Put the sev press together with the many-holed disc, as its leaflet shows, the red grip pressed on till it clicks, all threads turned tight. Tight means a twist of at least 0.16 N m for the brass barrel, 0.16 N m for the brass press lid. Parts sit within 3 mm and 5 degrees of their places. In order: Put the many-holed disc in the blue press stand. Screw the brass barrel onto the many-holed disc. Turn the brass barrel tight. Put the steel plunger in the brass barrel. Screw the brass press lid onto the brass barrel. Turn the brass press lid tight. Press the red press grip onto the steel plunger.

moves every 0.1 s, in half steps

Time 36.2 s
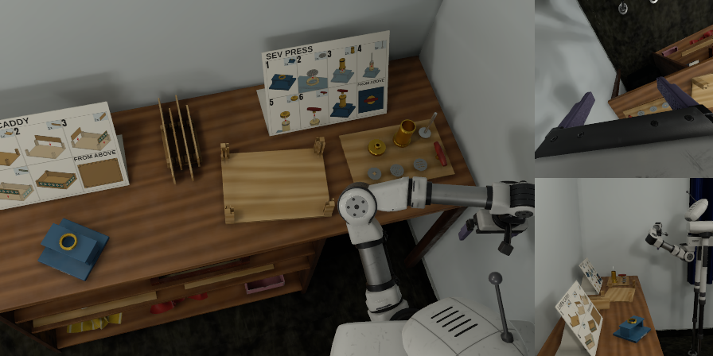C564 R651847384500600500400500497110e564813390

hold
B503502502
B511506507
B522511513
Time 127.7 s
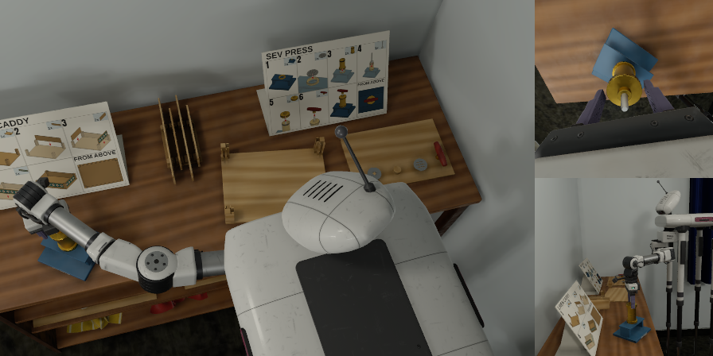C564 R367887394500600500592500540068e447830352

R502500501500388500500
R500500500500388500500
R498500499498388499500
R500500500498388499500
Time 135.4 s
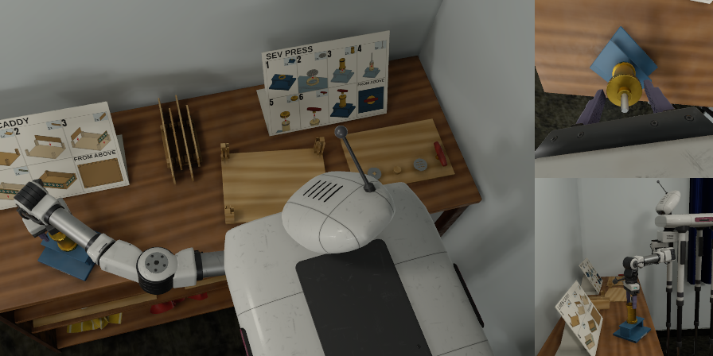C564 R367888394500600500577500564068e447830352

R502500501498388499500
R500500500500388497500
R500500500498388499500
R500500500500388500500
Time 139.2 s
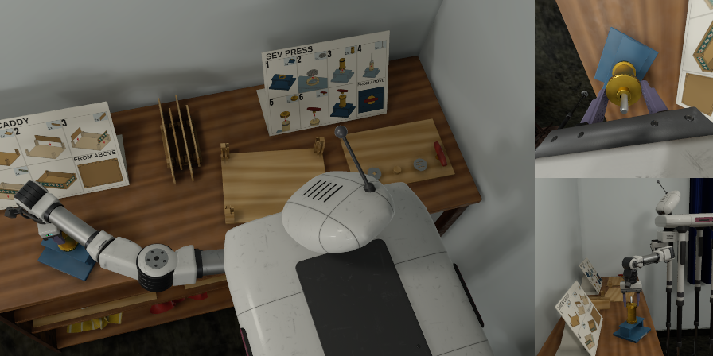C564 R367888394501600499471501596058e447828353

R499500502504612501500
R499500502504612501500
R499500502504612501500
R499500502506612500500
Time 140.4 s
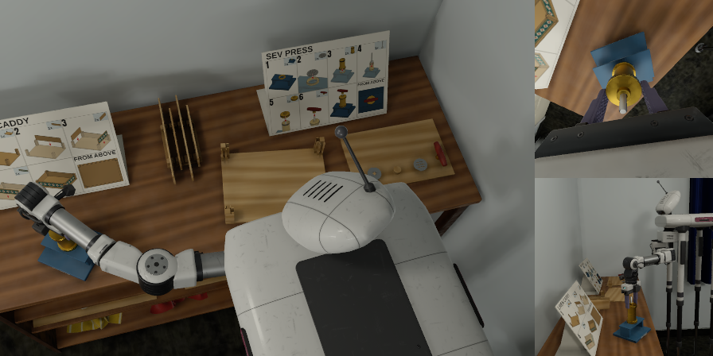C564 R367888394500600500585500447058e447831351

R500498500500612500500
R500498500500612500500
R500498500502612501500
R500498500502604501500
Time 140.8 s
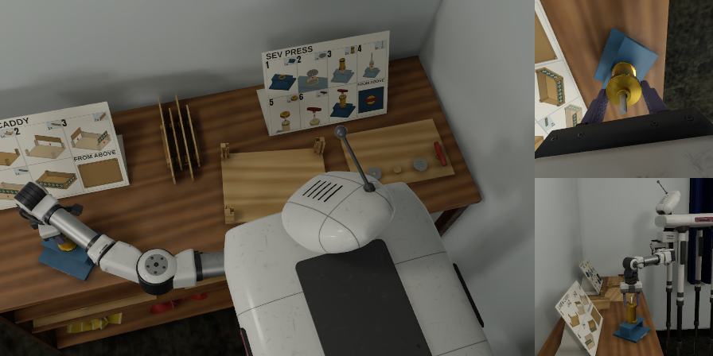C564 R367888394500600500524500403058e447832352

R500498500502590501510
R500496500502556501500
R500496500502524501500
hold
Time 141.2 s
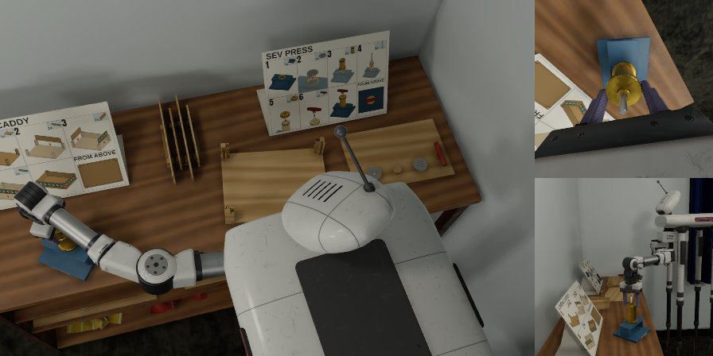C564 R367888394500600499482500402059e446832352

hold
hold
hold
hold
R500502500500484500500
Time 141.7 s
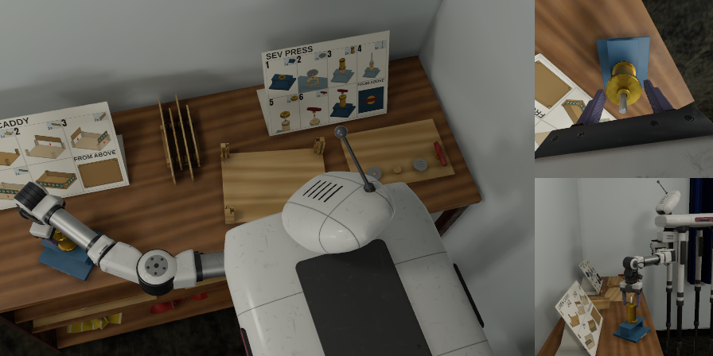C564 R367888394500600500481500402068e447832351

R500502500500464500500
R500502500498434499500
R500500500498412499500
R500500500500400500500
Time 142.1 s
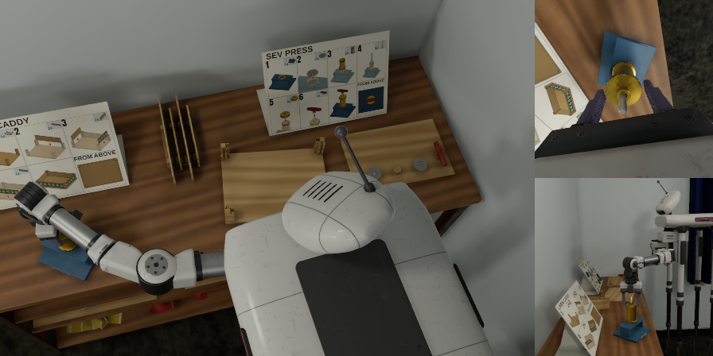C564 R367888394500600500512500401068e447832352

R500500500500398500500
R500500500501396498500
R499500502501396498500
R500500500500396500500
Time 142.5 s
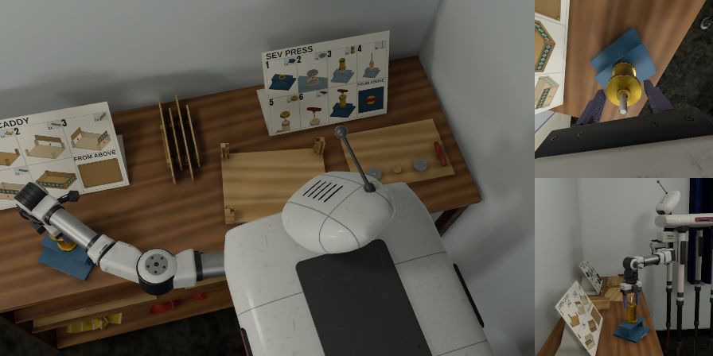C564 R367888394500600500580500440068e447831351

R500500500498398499500
R500500500498398499500
R500500500498398499500
R500500500500396500500
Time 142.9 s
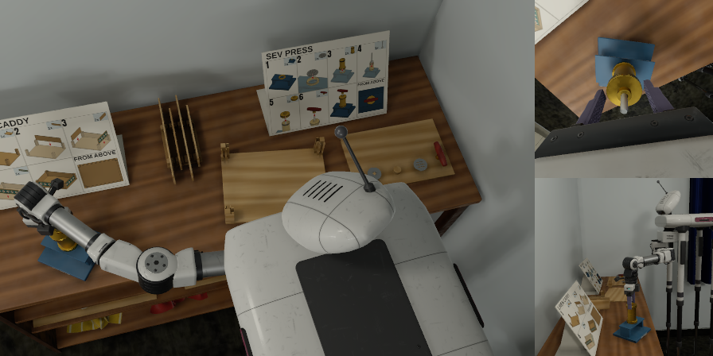C564 R367888394500600500600500497068e447830352

R500500500500398500500
R500500500500404500500
R500500500501418498500
R500500500501448498500
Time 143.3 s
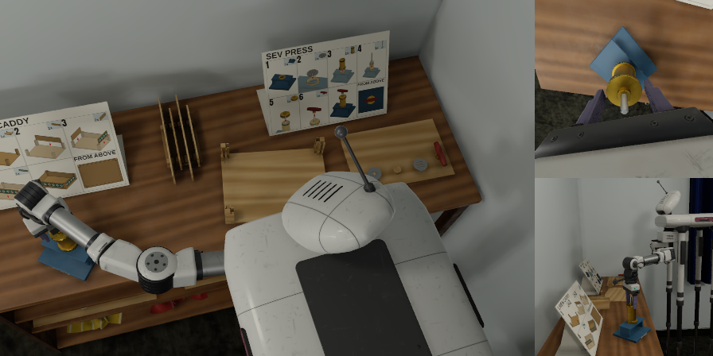C564 R367888394500600500575500566068e447830352

R500500500500478500500
hold
R500500500500500500479
hold
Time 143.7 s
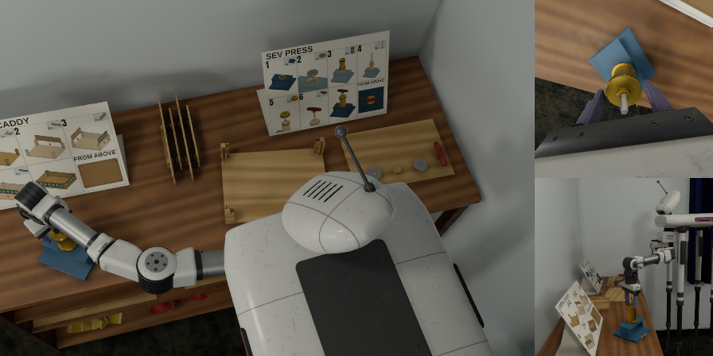C564 R367888394500600500569500573068e447830352

hold
hold
hold
hold
R500500500499504502500
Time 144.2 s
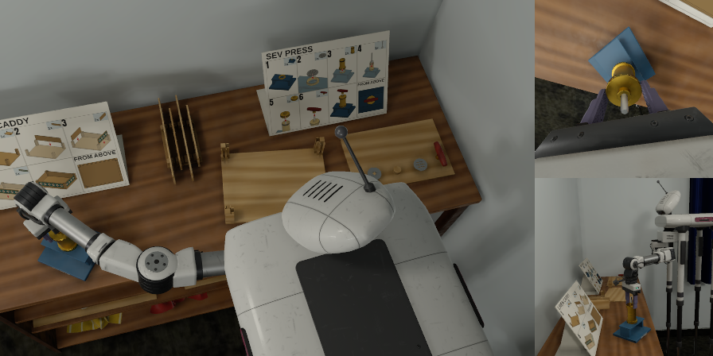C564 R367888394500600500569500573058e447830352

R500500500499518502500
R500500500500536500500
R500500500499568502500
R500500500500594503500
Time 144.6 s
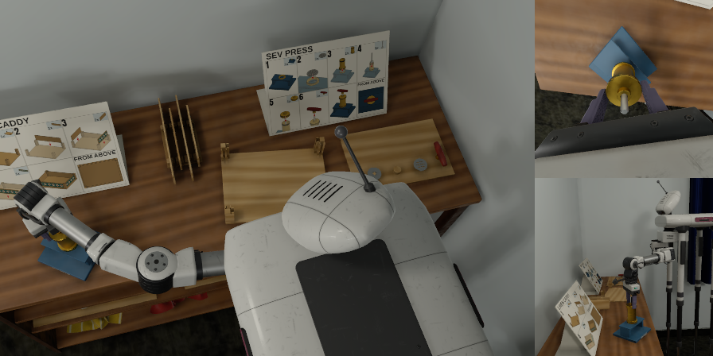C564 R367888394500600500584500554058e447830352

R500500500500608503500
R500500500500612503500
R498500499500612503500
R498500499500612503500
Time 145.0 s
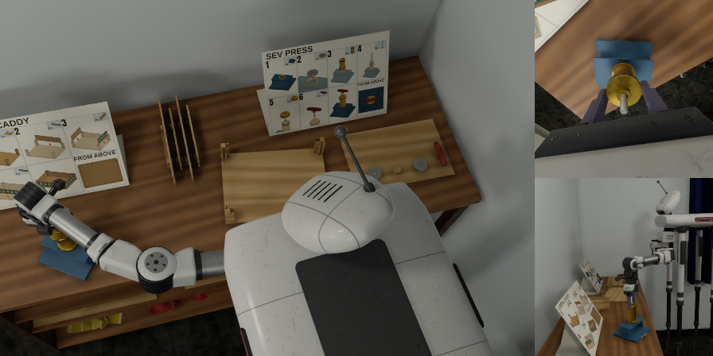C564 R367888394501600500600499491058e446831352

R498500499502612504500
R498500499503610503500
R498500499503602503500
R498500499503592503500
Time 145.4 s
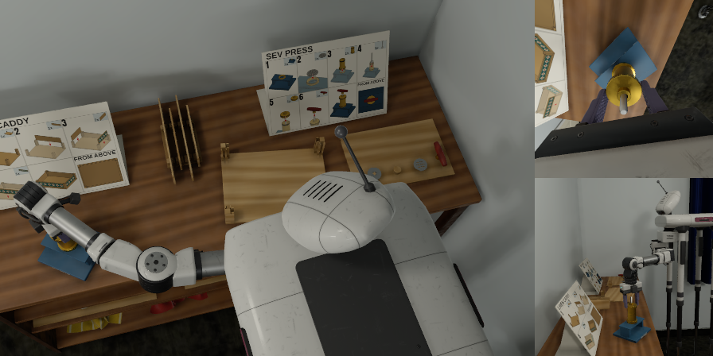C564 R367888394501600499559498419058e446832353

R497500500503582503500
R497500500503574503500
R497500500503566503500
R497500500504560501500
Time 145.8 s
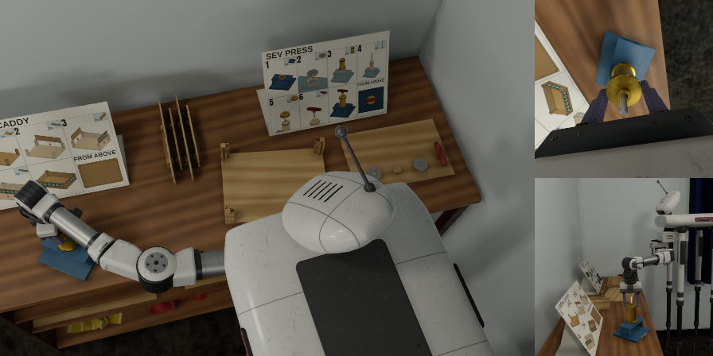C564 R367888394501600498511498401058e446832353

R497498500504552501500
R499498502504544501500
R500498500504530501500
hold
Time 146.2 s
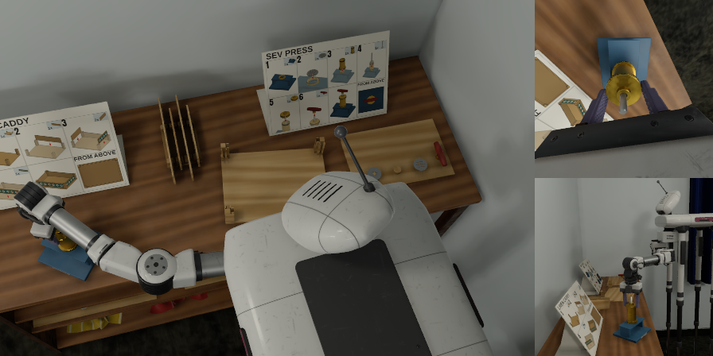C564 R367888394500600500484500401058e446832352

hold
R501498498500504500511
hold
hold
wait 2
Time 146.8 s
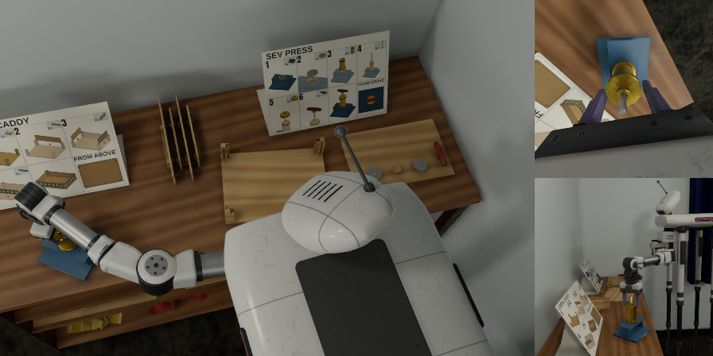C564 R367888394500600500482500402069e447832351

R502500501
hold
hold
hold
R500490500
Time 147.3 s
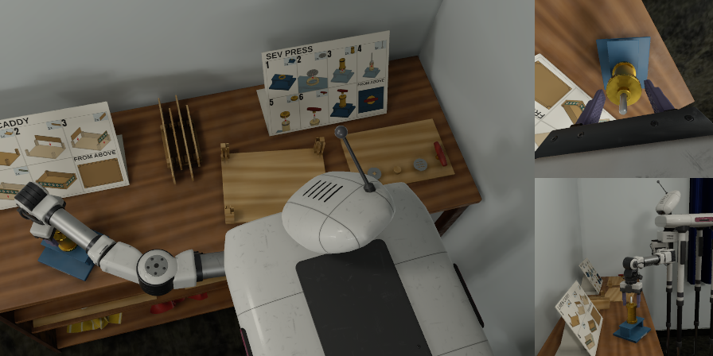C564 R367888394500600500481500402069e447832351

R500476500
R500450500
R500432500500500500475
R499428502
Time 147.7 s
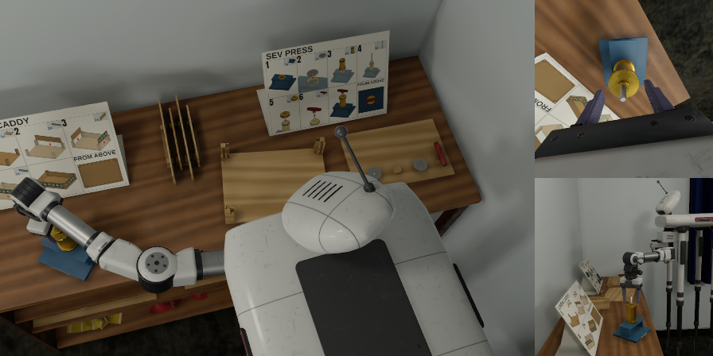C564 R367880394500600500481500402069e447828352

R505438504
R521456515500494500500
R542468531500486500500
R571482549498476499500
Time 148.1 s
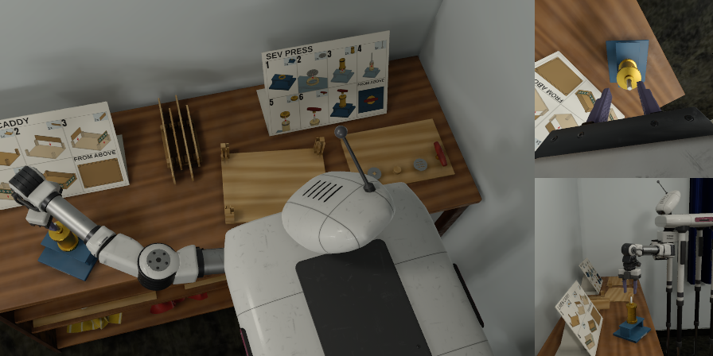C564 R370870396500600500484500401045e448823351

R594490566498470499500
R609498576500466500500
R614504576501464498500
R619508577501464498500
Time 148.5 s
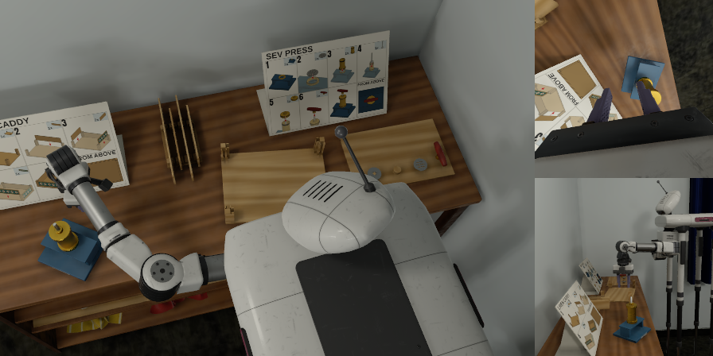C564 R391869411499600500508500400044e451820344

R617510575500464497500
R618512574500466497500
R620514572501466498500
R621516568500466500500
